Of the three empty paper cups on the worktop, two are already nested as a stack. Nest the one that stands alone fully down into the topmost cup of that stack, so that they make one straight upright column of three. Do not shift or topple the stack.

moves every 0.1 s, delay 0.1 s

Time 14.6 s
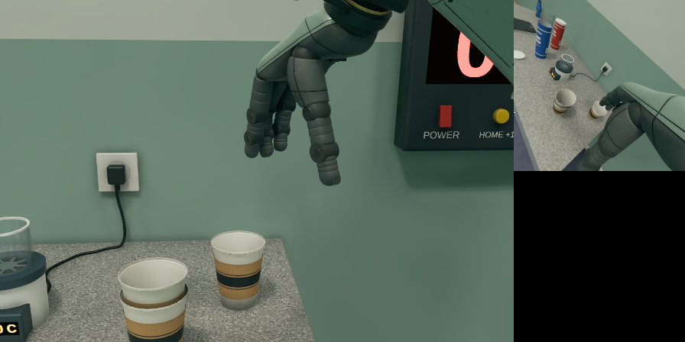C515 R509531386498600499448500585115t519487648i527625649m505626650r484626645e602513389

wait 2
Ri501500500m501500500r500488501
Ri502500500m502500500r500451492
Ri503500500m502500500r502430465
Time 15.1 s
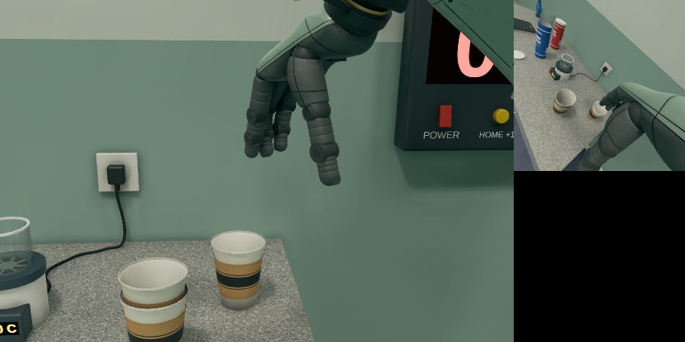C515 R509531386498600499448500585115t519487648i527625649m505626650r484624646e602513389

Rm502500500r503440438
Rr504471444
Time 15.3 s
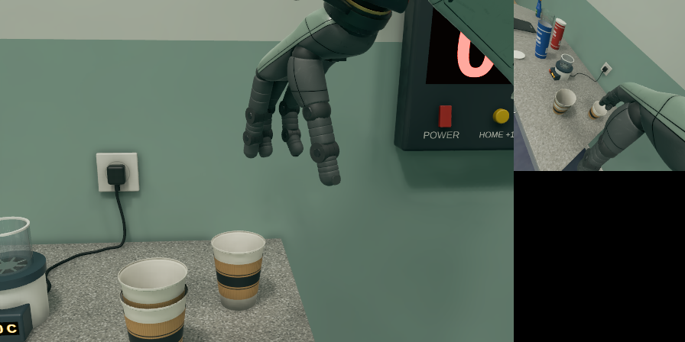C515 R509531386498600499448500585115t519487648i529625649m507626650r483577636e602513389

Rr501494469
hold
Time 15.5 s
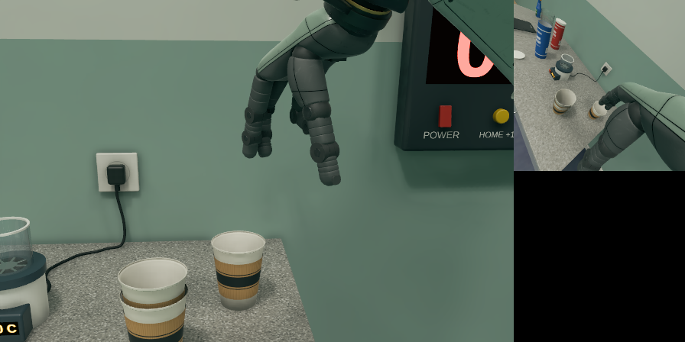C515 R509531386498600499448500585115t519487647i530625649m508626650r487548589e602513389

Ri500499500r500500498
R500502505499501502500t500504501i500495501m500496500
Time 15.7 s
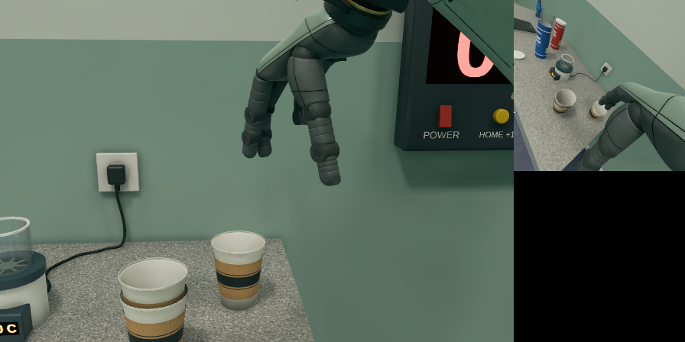C515 R509531386498600499448500585115t519487647i530625649m508626650r487548581e602513389

R500506513498502505500t500505501m500495500
R499511523496503508500m500495500
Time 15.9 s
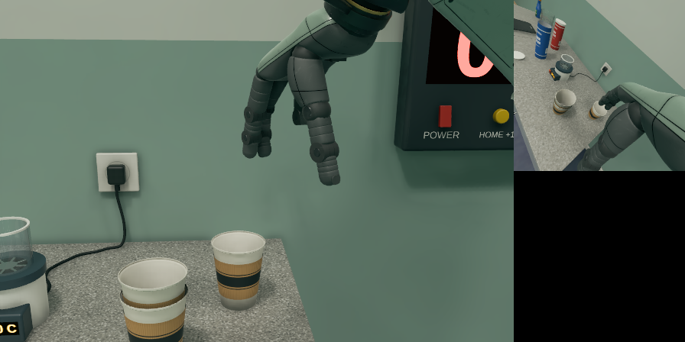C515 R509532387497600499448500586115t519488648i530623650m508625650r487548580e603514390

R498514531495504511500t500505501i500498500m500499500r500500499
R498518538495505512500t500501500i500499500m500499500
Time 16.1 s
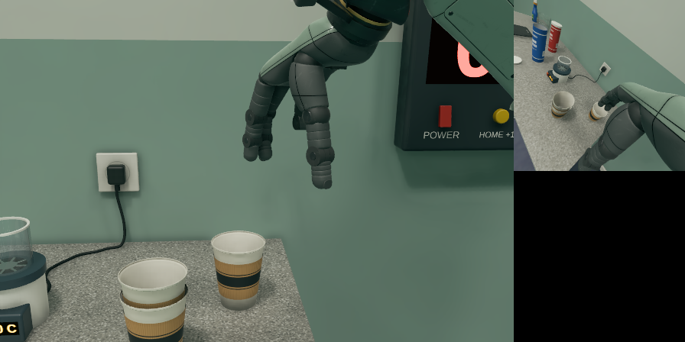C515 R509534391491600496450499587110t520492649i530620650m508621650r487548580e605519393

R497521543495505513500
R496523544494505513500
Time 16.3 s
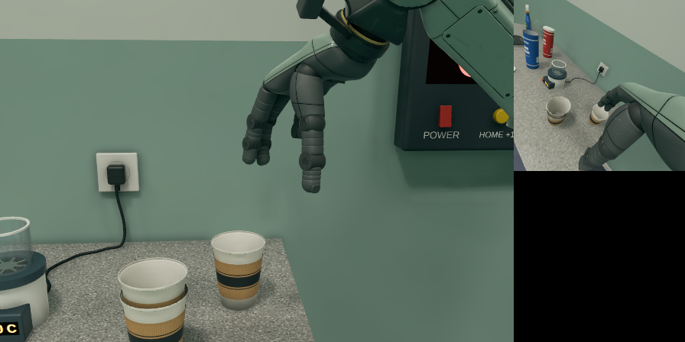C515 R508538399482598493454498589107t520494649i530619650m508621650r487548579e608525398

R496525545494505514500r500500501
R497526544494506515500
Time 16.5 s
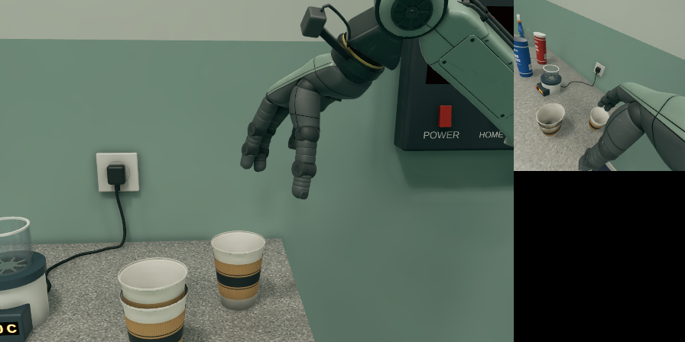C515 R506543409472595489457498590108t520493649i530619650m508620650r487548579e613532405

R497527543494506515500
R496528542494506515500
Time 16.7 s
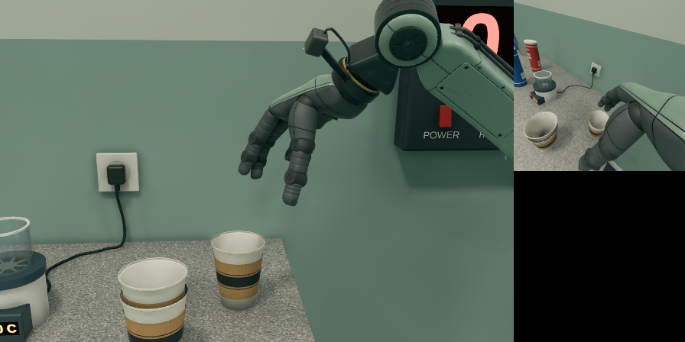C515 R505548419461591486461497592108t520493649i530619650m508620650r487548580e619539410

R495530541494506514500
R495532536495505513500
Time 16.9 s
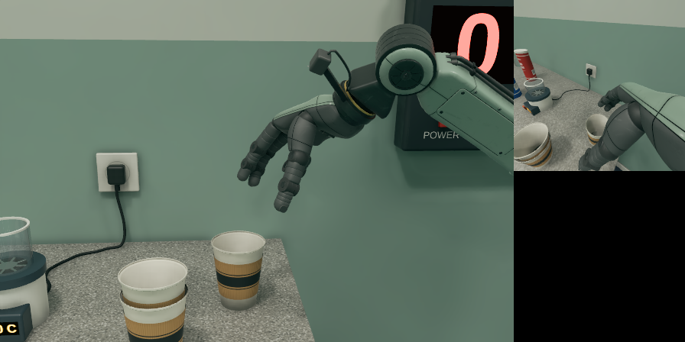C515 R504554428450585484465498594108t520493649i530619650m508620650r487548580e624544415

R496531529496505513500
R497528520496505512500
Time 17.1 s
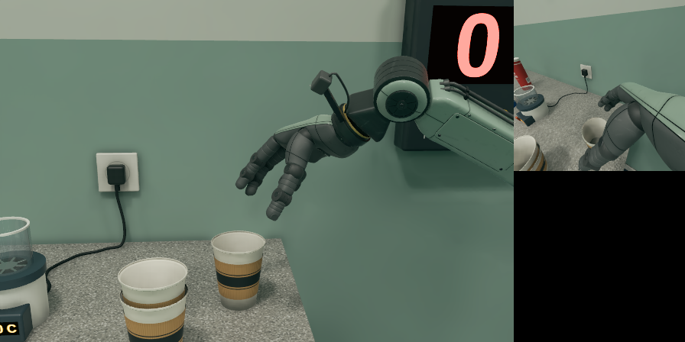C515 R502561436442579482469499595108t520493649i530619650m508620650r487548580e629547419

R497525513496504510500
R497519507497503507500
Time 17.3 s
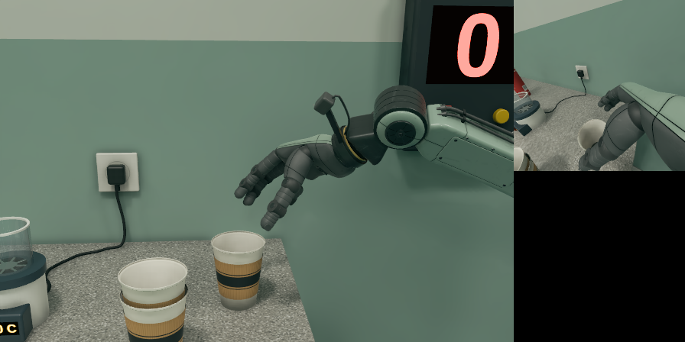C515 R501567441434573482473499596108t520493649i530619650m508620650r487548580e633550421

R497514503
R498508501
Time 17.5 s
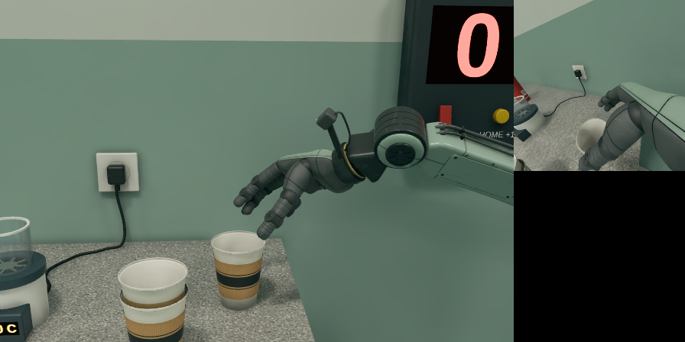C515 R500571443430569482475500597108t520493649i530619650m508620650r487548580e635551421

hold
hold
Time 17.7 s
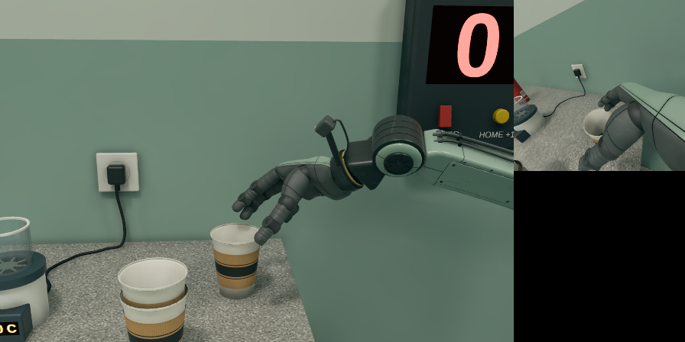C515 R500573443429568482475500597108t520493649i530619650m508620650r487548580e635551421

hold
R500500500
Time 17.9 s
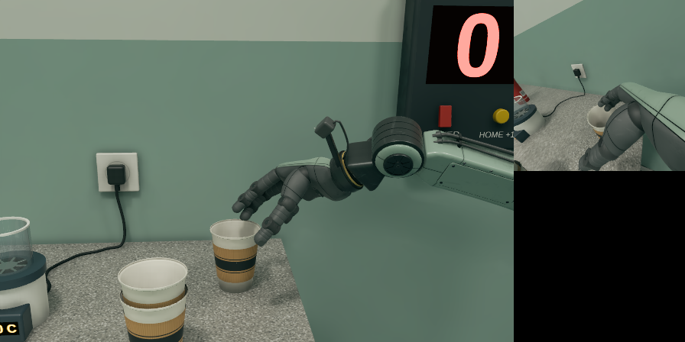C515 R500573443429568482475500597108t520493649i530619650m508620650r487548580e635551421

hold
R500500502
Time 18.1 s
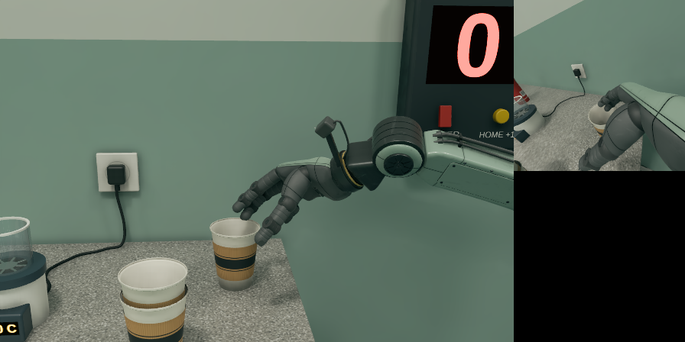C515 R500573443429569482475500597108t520493649i530619650m508620650r487548580e635551421

R499499507
R499499513500501500500
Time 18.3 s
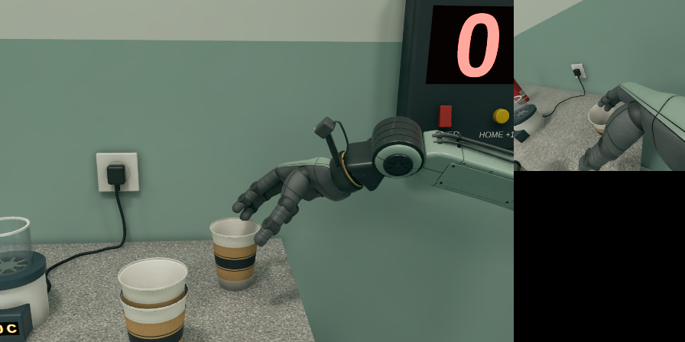C515 R500573443430569482475500597108t520493649i530619650m508620650r487548580e635551421

R499500518
R498501522500502500500
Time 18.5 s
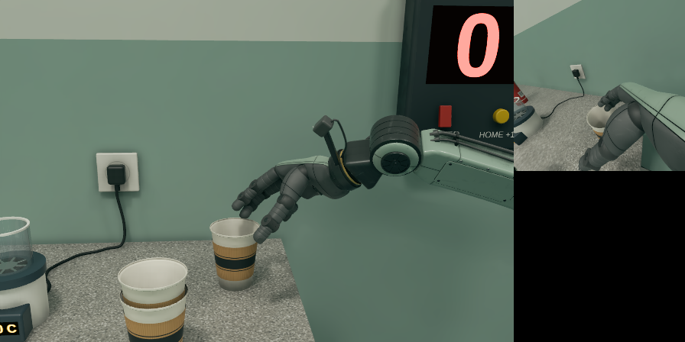C515 R499573446429569482476500597108t520493649i530619650m508620650r487548580e635551422

R495505524
R493509522
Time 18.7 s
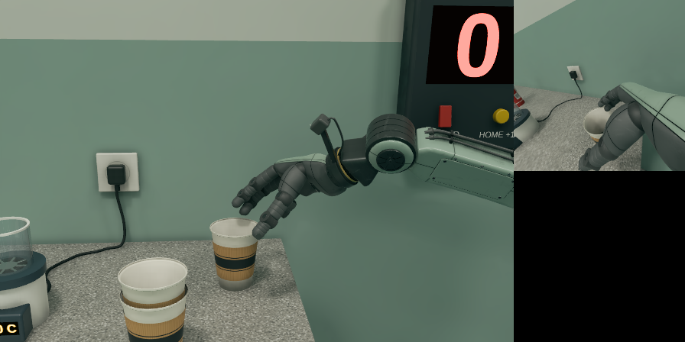C515 R499573451429569483477500597108t520493649i530619650m508620650r487548580e634550424

R491513515501501500500
R491515506
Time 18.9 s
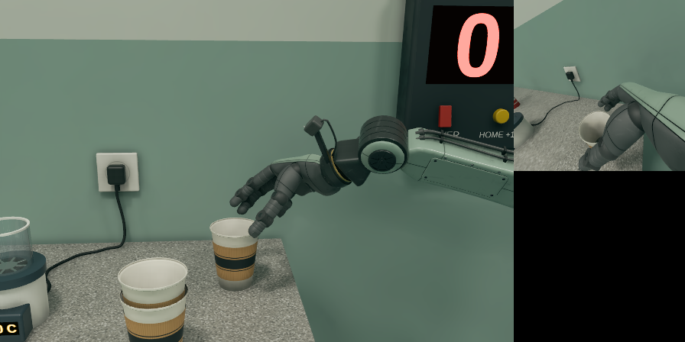C515 R497575456429569483477500597108t520493649i530619650m508620650r487548580e632549426

R493515500500501500500
R494511499t500503500i500498500m500498500
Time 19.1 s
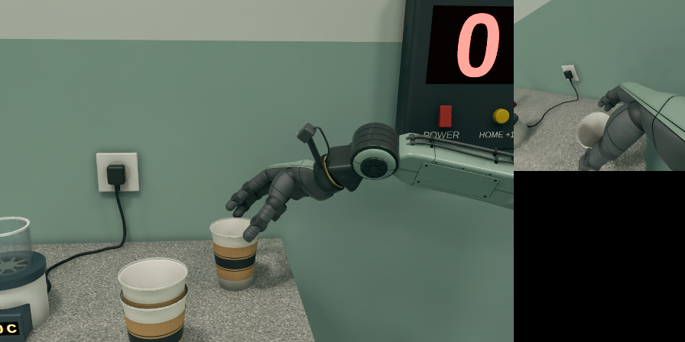C515 R495579458429569484478500598108t520493649i530619650m508620650r487548580e630548427

R495507499t500501500i501500500m500499500
R497505499t500504501i500499500m500498500r500500498
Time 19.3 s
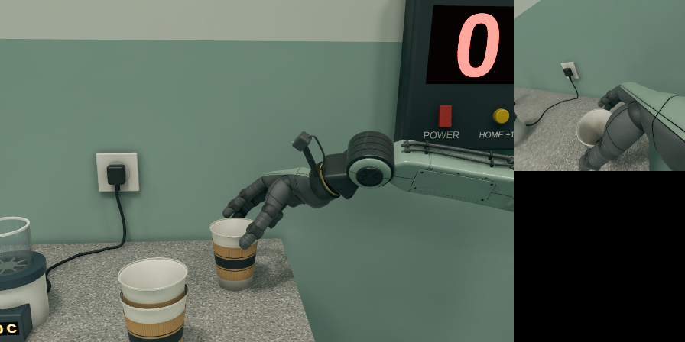C515 R494581457429569485479500598107t520493649i530619650m508620650r487548580e629547427

Rt500502500i500499500r500500499
Ri500499500
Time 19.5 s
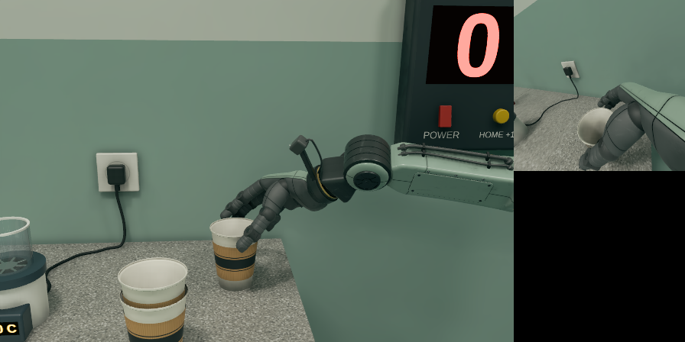C515 R493583457429569485479500598105t520495649i531619650m508619650r487548580e628546426

R501500500t500502500m500499500r500500499
Rt499500500i500499500m500498500r500500501
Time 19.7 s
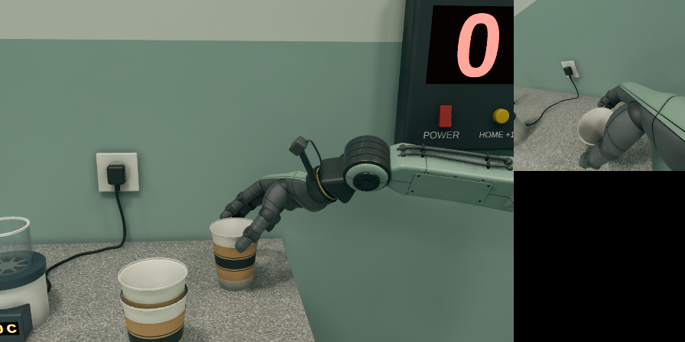C515 R493583457429569485479500598102t520497649i531617650m508618650r487548579e628546426

Rt500504500i500496500m500495500
Rt500507500i500492500m500492500
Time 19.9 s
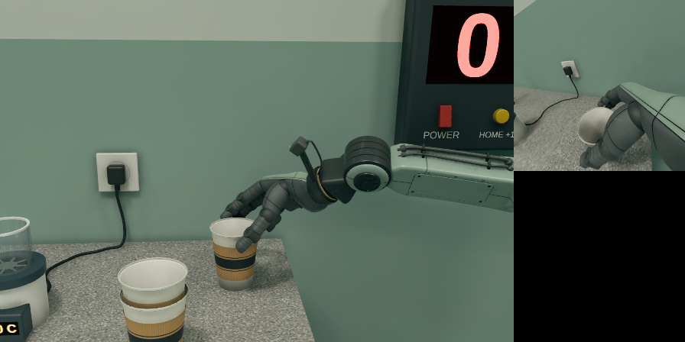C515 R493583457429569485479500598100t520497649i531617650m508617650r487548579e628546426

Rt500510500i500490500m500490500
Rt500510500i500489500m500489500
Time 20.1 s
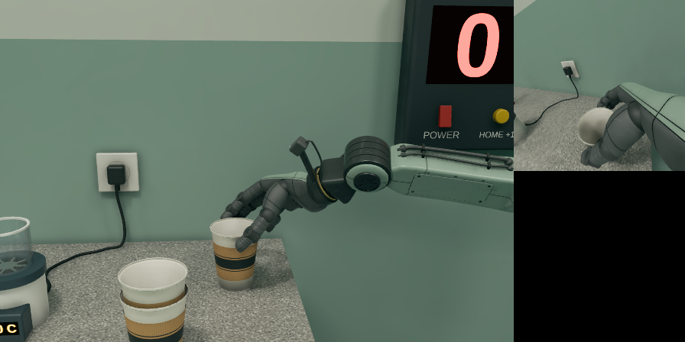C515 R493583457429569485479500598090t520502649i531611650m508612650r487548580e628546426

Rt499500500i500501500m500499500
Rt500501500i500501500m500501500r500500498
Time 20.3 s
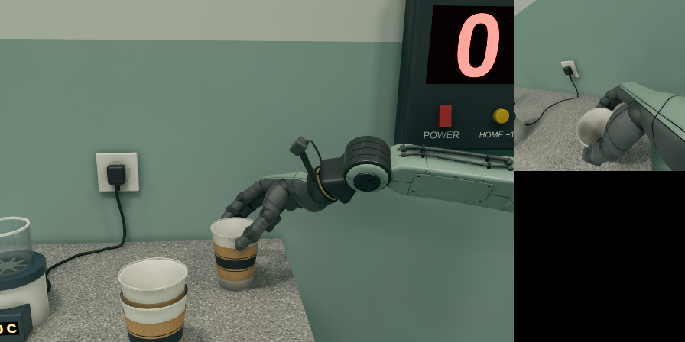C515 R493583457429569485479500598082t520506649i531607650m508606650r487548580e628546426

Rm500502500r500500497
Rt500504500i500498500m500498500r500500496
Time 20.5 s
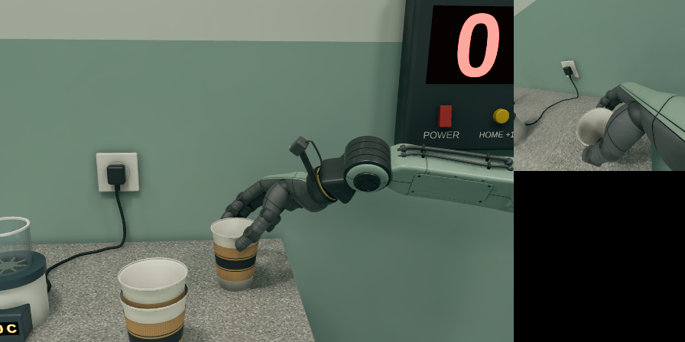C515 R493583457429569485479500598084t519505649i531609650m508608650r487548579e628546426

Rt500503500
Rr500501498
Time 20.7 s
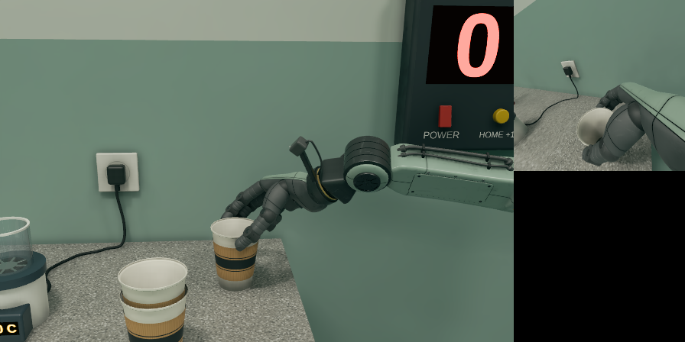C515 R493583457429569485479500598083t519506649i531609650m508607650r487548576e628546426

Ri500497500r500501498
hold
R500496500
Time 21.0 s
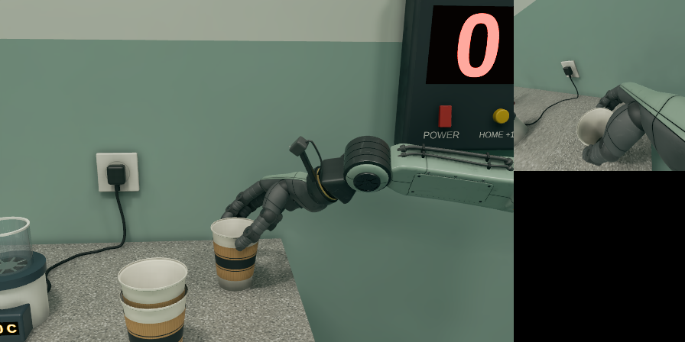C515 R493583457429569485479500598082t519506649i531608650m508607650r487549575e628546426

R500489500
R500481499
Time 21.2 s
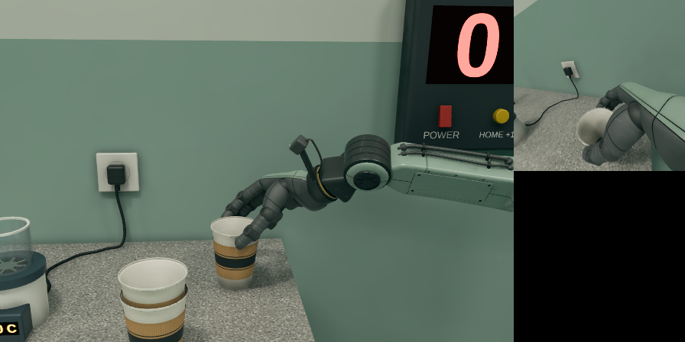C515 R493582457429569485479500598082t519506649i531607650m508606650r487549574e628546426

R500474498
R498465496
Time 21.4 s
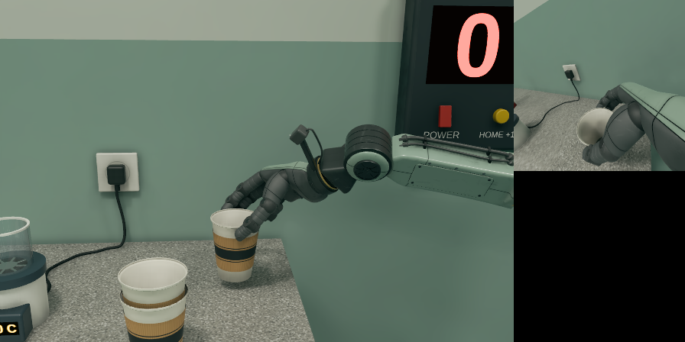C515 R493577457429569485479500598081t519506649i531607650m508606650r487549574e628546426

R497457494
R495453489
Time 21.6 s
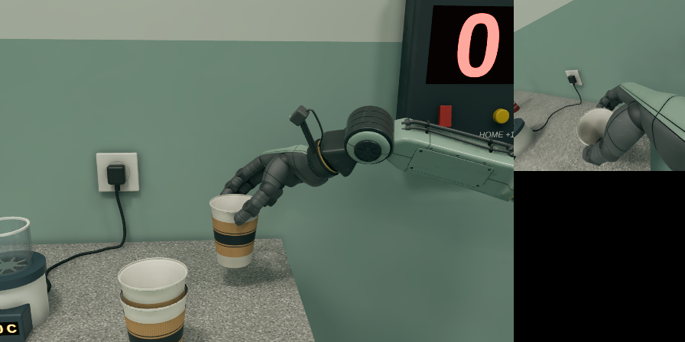C515 R492568456429569485479500598081t519506649i531607650m508606650r487549574e627546426

R493454484
R490458477
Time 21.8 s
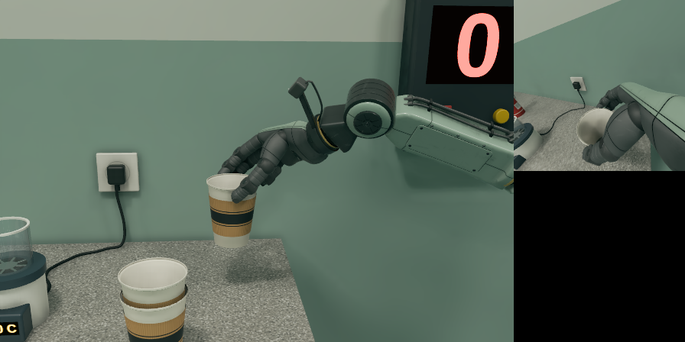C515 R491558453429569485479500598081t519507649i531607650m508606650r487549574e625544425

R487462470
R484470465
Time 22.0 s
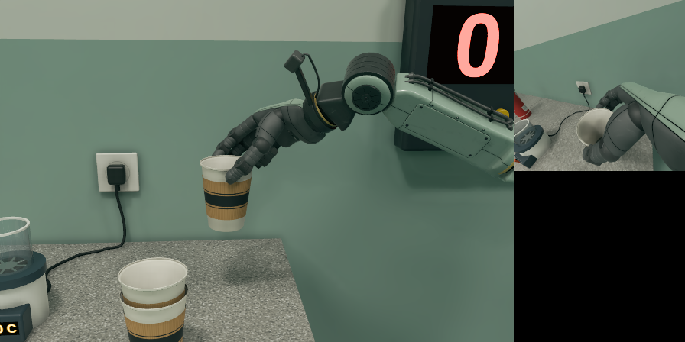C515 R489549448429569485479500598081t519507649i531607650m508606650r487549574e621541424

R482479460
R481487456t500503500m500499500
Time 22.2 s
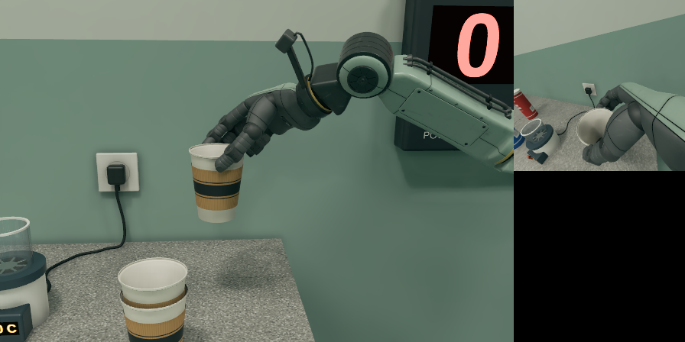C515 R485543440429569485479500598081t519507649i531607650m508606650r487549574e617538420

R481494454500500501500
R481497453
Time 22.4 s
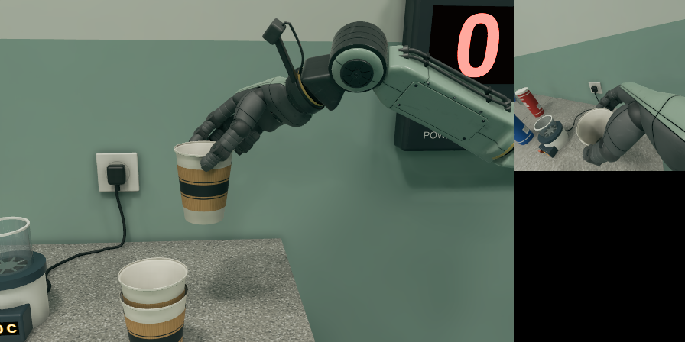C515 R481541430429569485479500598081t519507649i531607650m508606650r487549574e613534416

R480499454i500498500m500498500
R482500457
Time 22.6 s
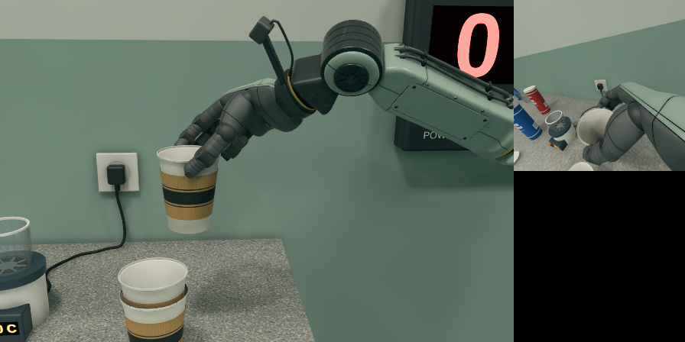C515 R476540419428568485479500598080t519507649i531607650m508606650r487549574e610530411

R484501462
R487502469
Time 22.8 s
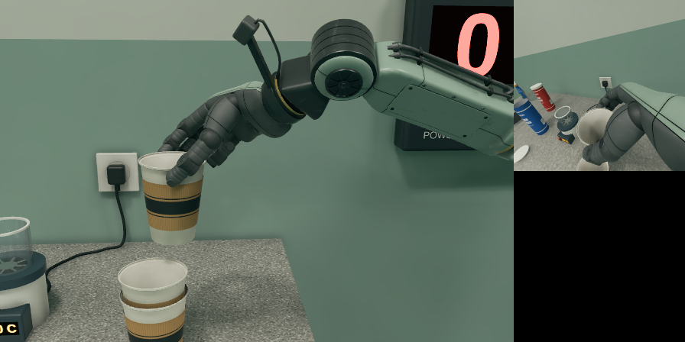C515 R472541410428568485479499598080t519507649i531607650m508605650r487549574e606525406

R490503476
R494506483
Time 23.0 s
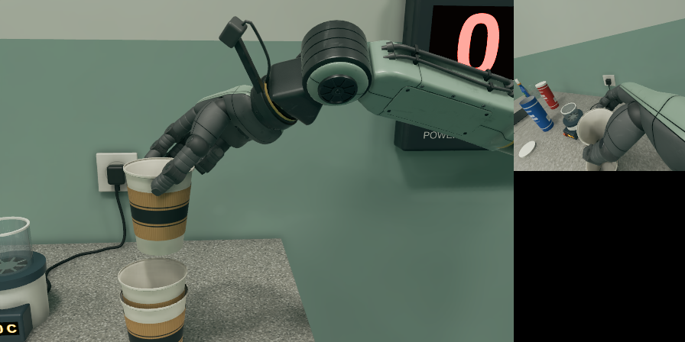C515 R469541404428568485479499598080t519507649i531607650m508605650r487549574e603520402

R496507491
R499506496
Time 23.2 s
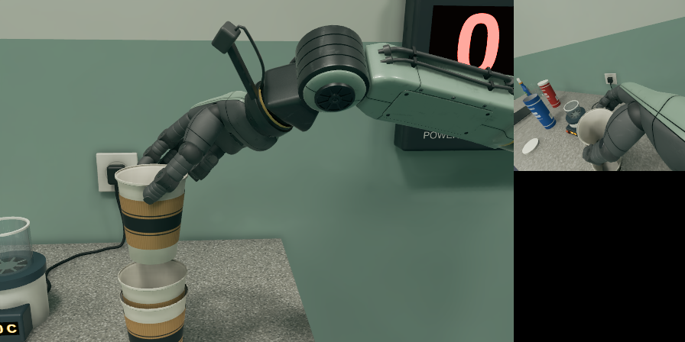C515 R468543400428568485479499598080t519507649i531606650m508605650r487549574e602517400

hold
hold
